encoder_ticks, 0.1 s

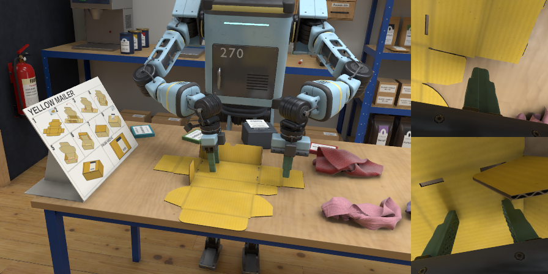R joints 67 20 -75 86 58 -80 -27, 452 -52 16, 0 15 -99, -100 3 0, 60. L joints 79 28 -79 75 69 -82 45, 538 186 56, -1 0 -100, 1 100 0, 0. Torso joints 485. Base. Camera 1558 99 571, -91 -15 -38, -18 98 3
2806,2281,1196,3032,2711,1138,1740,60,2948,2371,1148,2898,2831,1112,2561,0,485,0,0,2048

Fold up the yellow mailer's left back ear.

2800,2279,1193,3019,2709,1148,1733,60,2949,2369,1149,2895,2832,1111,2559,0,484,0,0,2048
